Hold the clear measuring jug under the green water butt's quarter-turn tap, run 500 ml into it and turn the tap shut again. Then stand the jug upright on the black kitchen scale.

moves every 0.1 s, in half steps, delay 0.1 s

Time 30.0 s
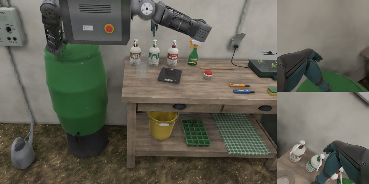C535 R533628630501600501499499600096t515488623i521606624m504606625r487607622e590594535 L410635655500600500500500400096t515512623i521394624m504394625r487393622e368639569

hold
Lt500501499i500498499
Lt500508497i500491496m500495498r500498499
Lt499515492i500485492m500486492r500491495
Lt501520487i500479486m500484489r500485490
Lt501517486i500482485m500485488r500483488
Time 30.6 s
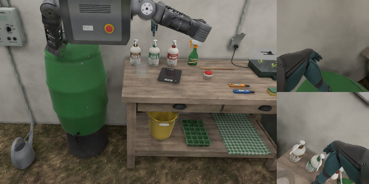C535 R533628630501600501499499600096t515488623i521606624m504606625r487607622e590594535 L410635655500600500500500400096t515520620i521388622m504388623r487390620e368639569

Lt500510491
Lm500492494r500492494
Lt499501498r500494495
hold
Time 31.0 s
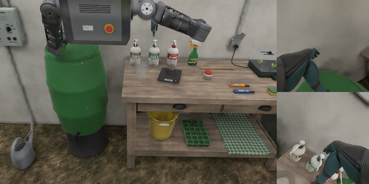C535 R533628630501600501499499600096t515488623i521606624m504606625r487607622e590594535 L410635655500600500500500400096t515536607i521371607m504373610r487373608e368639569

R500494500 L500494500r500498498
R500480500e500482500 L500480500e500482500
R500464500e500464500 L500464500e500464500
R500452500e500454500 L500452500e500454500
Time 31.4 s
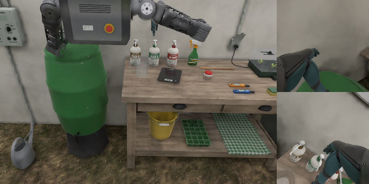C535 R533627630500600500499500600096t515488623i521606624m504606625r487607622e590593535 L410634655500600500500500400096t515536606i521371607m504370609r487369604e368638570

R500452500e500454500 L500454500e501456503
R500458500e500458500 L500458500e500458500
R500474500e499466497 L500472500e498464495
R500490500
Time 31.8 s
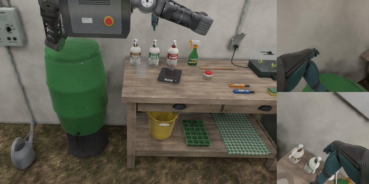C535 R533617630501600501499499600096t515488623i521606624m504606625r487607622e590583535 L410624655500600500500500400096t515536606i521371607m504370609r487369604e369628570

L500500500
hold
hold
hold
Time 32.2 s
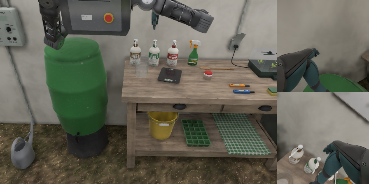C535 R533616630501600501499499600096t515488623i521606624m504606625r487607622e590581535 L410623655500600500500500400096t515536606i521371607m504370609r487369604e368626569

B500499500
B500495501
B500489503
B500482505
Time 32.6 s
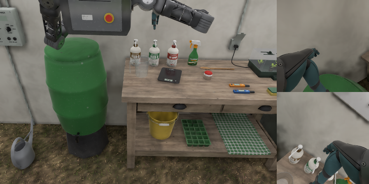C535 R534616630500600501499499600096t515488623i521606624m504606625r487607622e591581535 L411622655500600500500500400096t515536606i521371607m504370609r487369604e369626569

B500475507
B500468509
B499462511
B499456512
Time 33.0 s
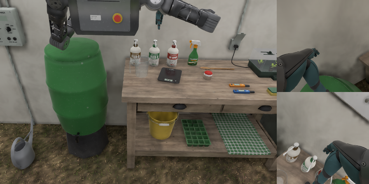C535 R543616632501600501497499600096t515488623i521606624m504606625r487607622e600581538 L419622654500600500503500400096t515536606i521371607m504370609r487369604e378626568

B499451513
B498446514
B497441516
B496437517
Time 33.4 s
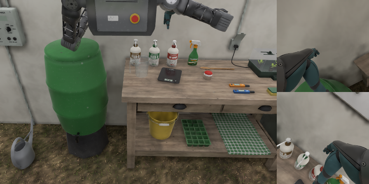C535 R559616635501600501493499600096t515488623i521606624m504606625r487607622e620581543 L435623652500600500507500400096t515536606i521371607m504370609r487369604e396626565

B495433518
B494431519
B493428520
B492427520
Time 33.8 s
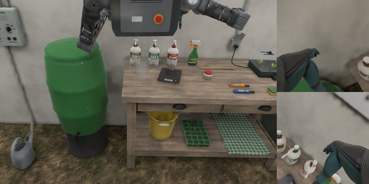C535 R582616639501600501488499599096t515488623i521606624m504606625r487607622e646581550 L457622650500600500512500401096t515536606i521371607m504370609r487369604e422626560

B490425520
R500500500 B489425521
B488425521
B487427520
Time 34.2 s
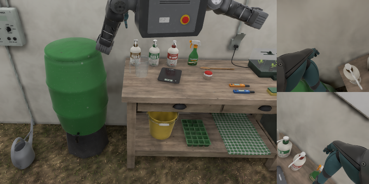C535 R607616643501600501482500598096t515488623i521606624m504606625r487607622e676581558 L482623646500600500518500402096t515536606i521371607m504370609r487369604e452626555

B487429520
B486431519
B485433519
B485436518
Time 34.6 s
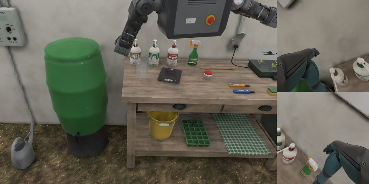C535 R630615646500600501476499597096t515488623i521606624m504606625r487607622e705581566 L505622642500600500524500403096t515536606i521371607m504370609r487369604e481626549

B485441517
B486446515
B487450514
B487455512
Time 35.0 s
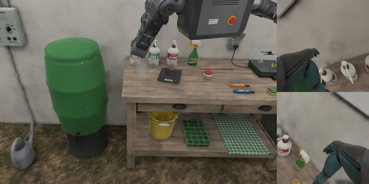C535 R650616648500600501471500596096t515488623i521606624m504606625r487607622e729581572 L525623639500600500528500404096t515536606i521371607m504370609r487369604e506626545

B488461511
B490468509
B492474508
B493480506
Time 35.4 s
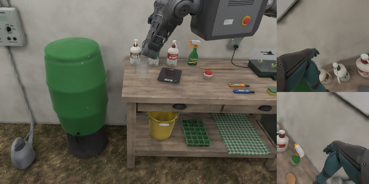C535 R662615650500600501468499595096t515488623i521606624m504606625r487607622e745581577 L538623636500600500531500405096t515536606i521371607m504370609r487369604e523626542

B495486504
B498492502
hold
hold
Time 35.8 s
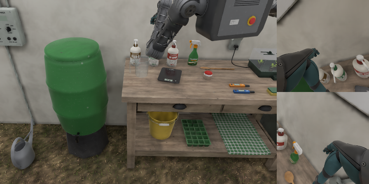C535 R666615651500600501467499595096t515488623i521606624m504606625r487607622e751581578 L542623636500600500532500405096t515536606i521371607m504370609r487369604e529626541

hold
hold
hold
hold
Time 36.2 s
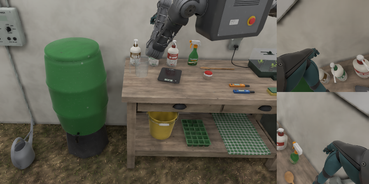C535 R666616650500600501467499595096t515488623i521606624m504606625r487607622e751581578 L542623636500600500532500405096t515536606i521371607m504370609r487369604e529626541

hold
L504502501501502498500
L507504505503504497500
L512508509506504496500
L517512511506506494500
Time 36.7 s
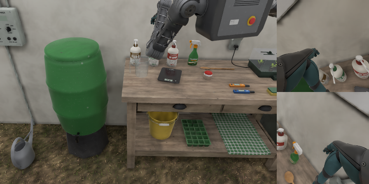C535 R666616650500600501467499595096t515488623i521606624m504606625r487607622e751581578 L543623636501600501530501405096t515536606i521371607m504370609r487369604e530626540

L525514513508510490500e502506488
L528516517511512487500e502506484
L534518519514512486500e505508481
L540518519517512483500e508510477
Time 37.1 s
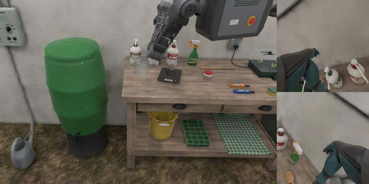C535 R666616650500600501467499595096t515488623i521606624m504606625r487607622e751581578 L548626640509599508524505403096t515536606i521371607m504370609r487369604e530628538

L547518517518512479500e510510474
L550516516521512478500e511510470
L551514517522512474500e512512468
L552512515524512470500e512512466
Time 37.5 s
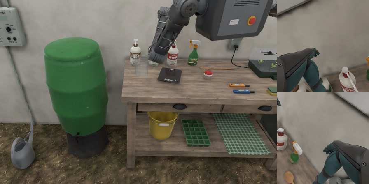C535 R666616650500600501467499595096t515488623i521606624m504606625r487607622e751581578 L559629644524595520517516403096t515536606i521371607m504370609r487369604e532629533

L551510512524508468500e514512462
L550506508528506465500e514510461
L549500505529504462500e516510457
L540496502528500459500e516508457
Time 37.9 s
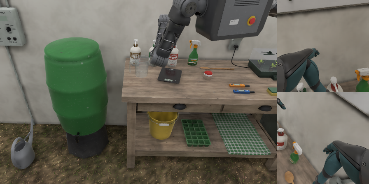C535 R666616650500600501467499595096t515488623i521606624m504606625r487607622e751581578 L570631647547582534516530406096t515536606i521371607m504370609r487369604e535632526

L532492501528496457500e516508457
L520490497529490455500e516508455
L509488493529486455500e517506453
L495490490527480455500
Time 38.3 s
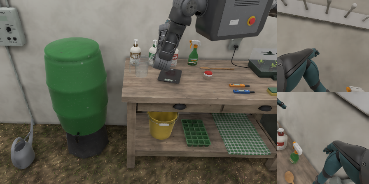C535 R666616650500600501467499595096t515488623i521606624m504606625r487607622e751581578 L577628647566555551531542415096t515536606i521371607m504370608r487369604e539634517

L480492484527476455500
L467496479525472456500
L453504472522466457500
L443510469520462456500e520496452
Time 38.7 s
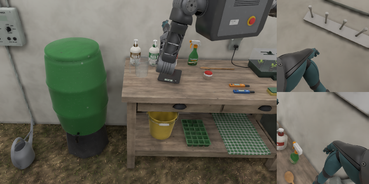C535 R666616650500600501467499595096t515488623i521606624m504606625r487607622e751581578 L572625644567522571559542431096t515536606i521370607m504370608r487369604e542634506

L434520459519458460500e515494454
L423528453516454463500e515492454
L421538442513452464500e518492456
L420544435510450467500e518490457
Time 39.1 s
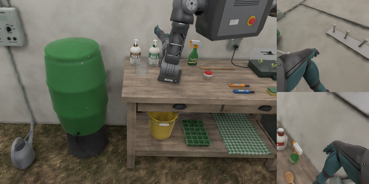C535 R666616650500600501467499595096t515488623i521606624m504606625r487607622e751581578 L557629636544496590587528459096t515536606i521370607m504369608r487369604e546633496

L420550426506450472500e518490457
L424554417503448475500e517488459
L428558410502448477500e518488462
L434558406501450481500e517488466
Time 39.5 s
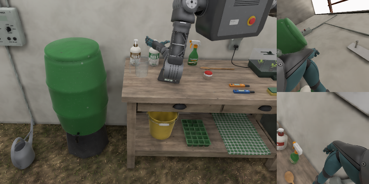C535 R666616650500600501467499595096t515488623i521606624m504606625r487607622e751581578 L539640620507487599599510494096t515536606i521370607m504369608r487369604e549630487

L442556402497452484500e516488468
L452554399494452487500e514488469
L460550400493454489500e514488473
L467544405493458491500e513488475
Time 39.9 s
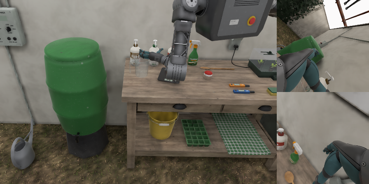C535 R666616650500600501467499595096t515488623i521606624m504606625r487607622e751581578 L526652598472490595596500528096t515536606i521370607m504369608r487369604e552628480

L473538411492464493500e512488479
L481534418493468495500e509490480
L484528426492470497500e508492484
L489522436492474497500e507492488
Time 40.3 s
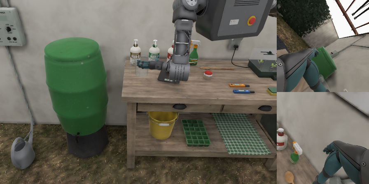C535 R666616650500600501467499595096t515488623i521606624m504606625r487607622e751581578 L520660579448497585586498552096t515536606i521370607m504369608r487369604e555625474

L492516446494478498500e506492489
L496512458496484499500e505496491
L498510470496488501500e505498493
L498506482
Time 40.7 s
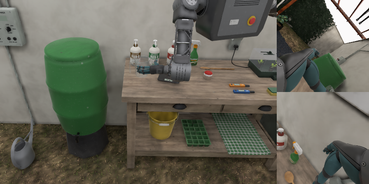C535 R666616650500600501467499595096t515488623i521606624m504606625r487607622e751581578 L518663568437501577577499563096t515536606i521370607m504369608r487369604e556623472

hold
hold
hold
L504504506
L508508514
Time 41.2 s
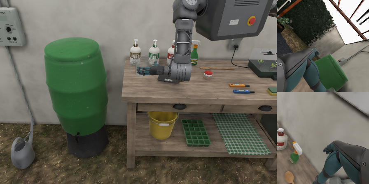C535 R666616650500600501467499595096t515488623i521606624m504606625r487607622e751581578 L518664567435502576576500565096t515536606i521370607m504369608r487369604e556623471

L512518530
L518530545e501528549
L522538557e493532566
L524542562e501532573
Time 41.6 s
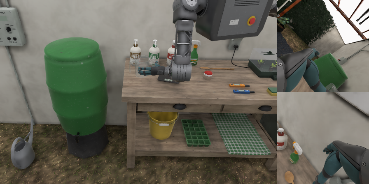C535 R666616650500600501467499595096t515488623i521606624m504606625r487607622e751581578 L520668572435502576576500565096t515536606i521370607m504369608r487369604e557627477

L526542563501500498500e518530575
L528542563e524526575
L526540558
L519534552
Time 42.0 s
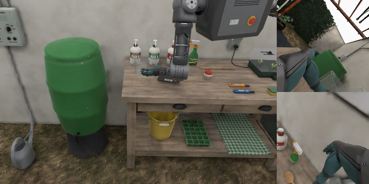C535 R666616650500600501467499595096t515488623i521606624m504606625r487607622e751581578 L526677585435501576576500565096t515536606i521370607m504369608r487369604e559633493

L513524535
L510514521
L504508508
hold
